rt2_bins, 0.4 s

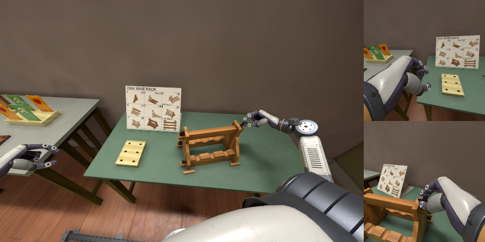R 411 -515 1045, 44 61 -66, 90 -28 34, 4, tips 15 35 124, 24 54 126, 6 55 125, -10 42 56, -22 42 51. L 527 319 1082, 22 -57 -79, -96 0 -26, 26, tips 15 -26 124, 23 -67 126, 6 -68 125, -10 -40 66, -21 -39 60. Base. Head -23 44. Camera 126 -32 1493, 66 -28 -69, -39 -92 0

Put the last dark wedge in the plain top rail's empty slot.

0 128 128 128 133 148 129 255 128 128 128 128 128 128 128 128 128 128 128 128 128 128 128 128 128 128 128 128 128 184 128 128 128 128 128 128 128 128 128 128 128 128 128 128 128 128 128 128 128 128
